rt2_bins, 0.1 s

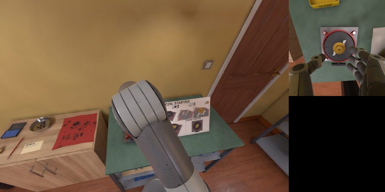R 506 319 150, 6 3 -100, 17 -99 -2, 70, tips 0 -47 175, 30 45 178, 0 46 178, -30 45 178. Base. Camera 24 169 850, 74 10 -66, 14 -99 0

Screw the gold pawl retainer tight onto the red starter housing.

0 125 126 141 133 114 146 137 128 128 128 128 128 128 128 128 128 128 128 128 128 128 128
